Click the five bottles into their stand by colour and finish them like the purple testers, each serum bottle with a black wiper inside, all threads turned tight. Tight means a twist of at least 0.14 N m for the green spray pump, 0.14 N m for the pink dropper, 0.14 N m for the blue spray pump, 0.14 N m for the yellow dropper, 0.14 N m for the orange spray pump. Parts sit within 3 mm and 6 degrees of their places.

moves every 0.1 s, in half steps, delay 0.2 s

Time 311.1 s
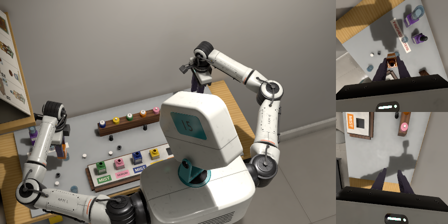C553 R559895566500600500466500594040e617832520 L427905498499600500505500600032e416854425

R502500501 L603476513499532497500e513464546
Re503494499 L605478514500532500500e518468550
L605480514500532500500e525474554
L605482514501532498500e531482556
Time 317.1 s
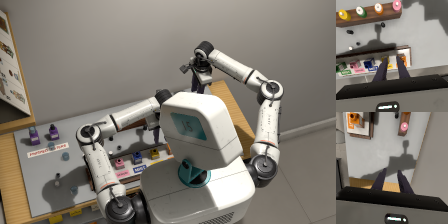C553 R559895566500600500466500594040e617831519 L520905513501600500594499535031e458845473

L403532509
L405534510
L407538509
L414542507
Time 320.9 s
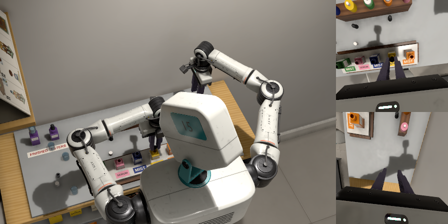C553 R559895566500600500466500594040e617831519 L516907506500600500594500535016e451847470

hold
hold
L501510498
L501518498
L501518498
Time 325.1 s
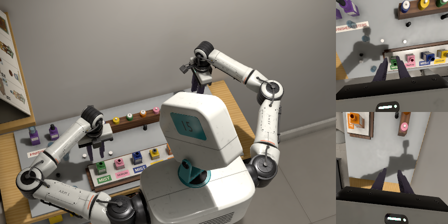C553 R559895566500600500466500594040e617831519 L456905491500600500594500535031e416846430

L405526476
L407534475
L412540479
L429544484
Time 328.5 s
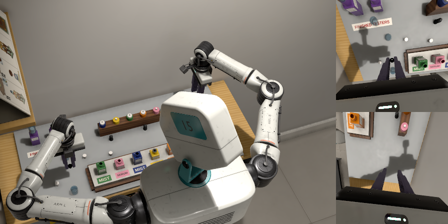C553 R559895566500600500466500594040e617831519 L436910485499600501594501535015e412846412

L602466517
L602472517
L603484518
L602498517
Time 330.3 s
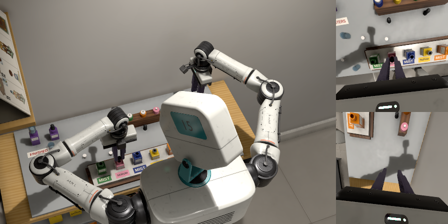C553 R559895566500600500466500594040e617831519 L481908492500600500594500535015e424848444

L500508500
L500504500
hold
hold
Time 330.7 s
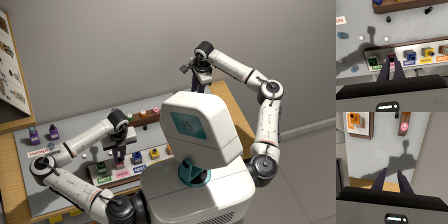C553 R559895566500600500466500594040e617831519 L481911493500600500594500535015e424849444

L500504500500500500510e498494499
L500506500
L500498500
L500490500
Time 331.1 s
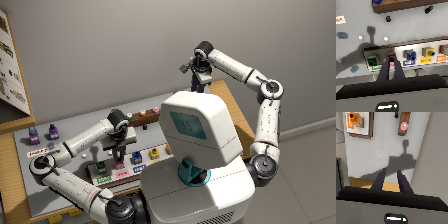C553 R559895566500600500466500594040e617831519 L481911493500600500594500535015e424849444

L500492500500500500474
hold
L500500500
hold
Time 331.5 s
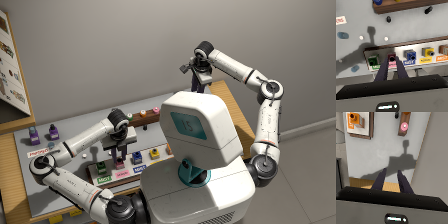C553 R559895566500600500466500594040e617831519 L481910492500600500594500535025e424848444

hold
hold
hold
hold
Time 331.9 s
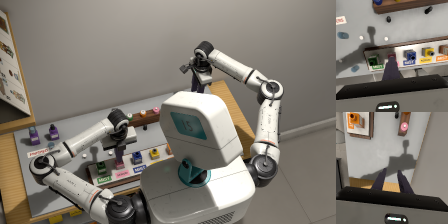C553 R559895566500600500466500594040e617831519 L481910492500600500594500535000e424848444

L500506500
L500518500
L500526500
L500526500
L500530500
hold
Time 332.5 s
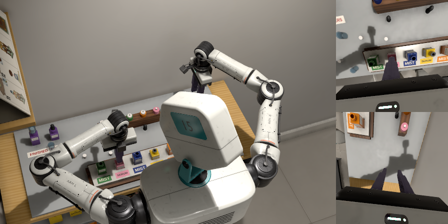C553 R559895566500600500465500594040e617831519 L481912492500600501594500535000e424849444

hold
hold
hold
L499510502
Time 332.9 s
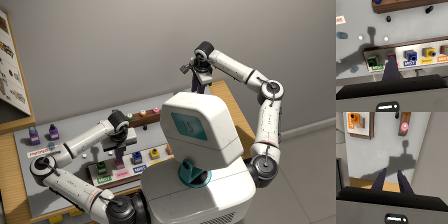C553 R559895566500600500465500594040e617831519 L481912492499600501594500535000e424849444

L495490509498500499540
L485464535500500500540
L473446561503500499540
L465452577501500498540
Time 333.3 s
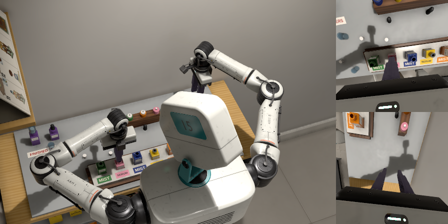C553 R559895566500600500466500594040e618831519 L480910494500600499594501535000e424849444

L460468588500500500528
L459480592
L458486594
L456496593
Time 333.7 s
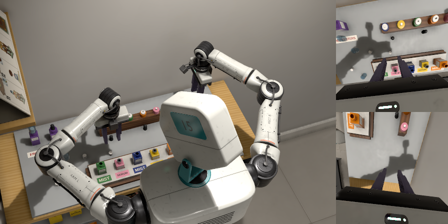C553 R559895566500600500466500594040e617831519 L472901512500600499594500535040e428844450

L457506589
L468514570
L479516548
L487516527
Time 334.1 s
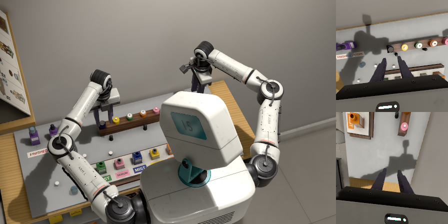C553 R559895566500600500466500594040e617831519 L463901531501600499594500535040e437842460

L494512513
L499508504
hold
L500502500
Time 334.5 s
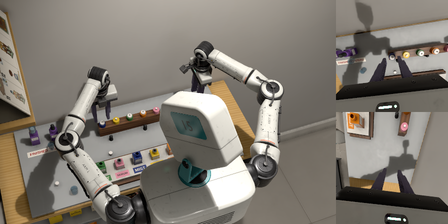C553 R559895566500600500466500594040e617831519 L460903536500600500594500535040e442842464

hold
hold
L500520500
L502540501
L502546501
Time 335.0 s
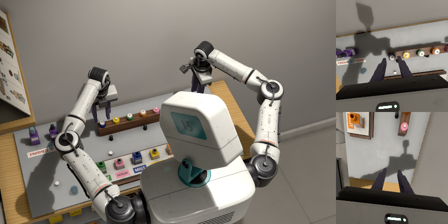C553 R559895566500600500466500594040e617831519 L460904537500600500594500535040e442842464

L500540500500500500476
L500528500
L500514500
L500506500
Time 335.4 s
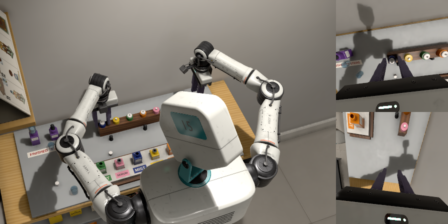C553 R559895566500600500466500594040e617831519 L461913536500600500594500535040e442846464

hold
hold
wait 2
L500480500
L500458500
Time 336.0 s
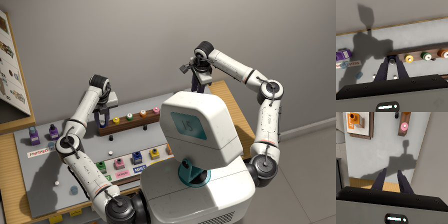C553 R559895566500600500466500594040e617831519 L461915537500600500594500535026e442847464

L500434500
L503420499
L512426487500490500500
L525444474498476499500
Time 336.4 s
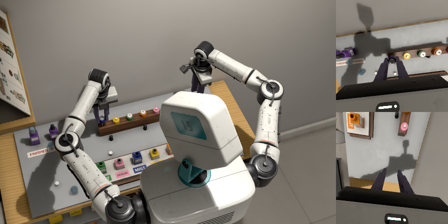C553 R559895566500600500466500594040e617831519 L461904537500600500594500535026e442843464

L543458455498458499500
L563466438498442499500
L571476428500434500500
L573484427498432499500e484492484
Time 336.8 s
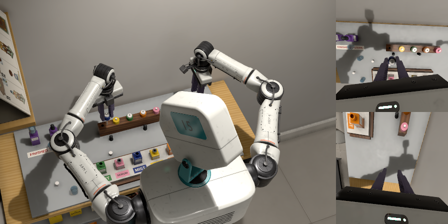C553 R559895566500600500466500594040e617831519 L468892529500600500583500556026e439838462

L575492427498432499500e489476488
L576496425499430497500e495478494
L573502427499432497500
L567510433497438497500
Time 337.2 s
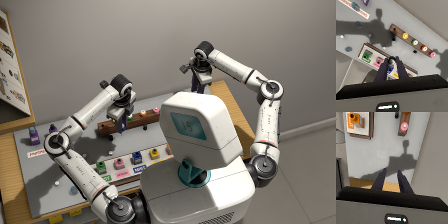C553 R559895566500600500466500594040e617831519 L484888513499600501544499590026e435835458

L551516451496454499500
L533518468498470499500
L517514485498484499500
L506510494
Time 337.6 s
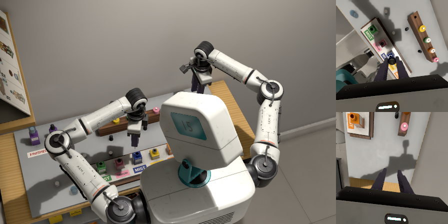C553 R559895566500600500466500594040e617831519 L497891500499600500505500600026e436835459

L503506499501498498500
hold
L500500500500500500500
hold
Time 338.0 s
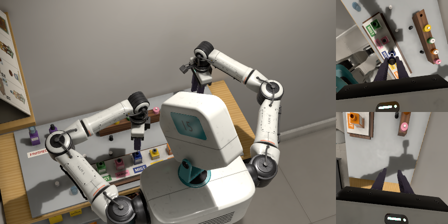C553 R559895566500600500465500594040e617831519 L499892499500600500500500600026e436836459

hold
L500516500
L500532500
L498546499
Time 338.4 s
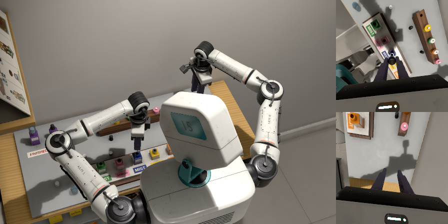C553 R559895566500600500466500594040e617831519 L499893499500600500500500600026e436836459

L498552499
L500550500
L500540500
L500530500
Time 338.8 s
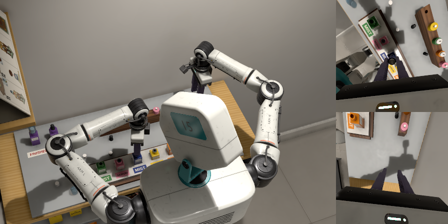C553 R559895566500600500466500594040e617831519 L498903499500600500500500600026e435840459

L500520500
L500510500
hold
L500502500
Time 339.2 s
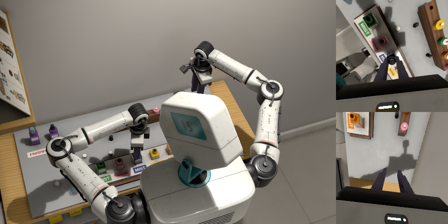C553 R559895566500600500466500594040e617831519 L498909499500600500500500600026e435844458

hold
L500502500500504500500
L500504500500526500500
L500506500500552500500
L500506500500578500500
